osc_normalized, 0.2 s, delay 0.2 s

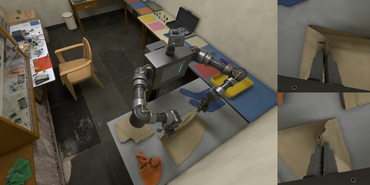R 473 -253 967, -1 0 -100, -100 -1 1, 4. L 437 177 882, -1 0 -100, 100 0 -1, 5. Base. Camera 657 -618 2038, -49 28 -83, 49 87 1

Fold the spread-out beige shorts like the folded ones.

[0.100, -0.001, -0.086, 0.000, 0.000, 0.000, 1.00, 0.054, 0.000, -0.039, 0.000, 0.000, 0.000, 1.00, 0.000, 0.000, 0.000]
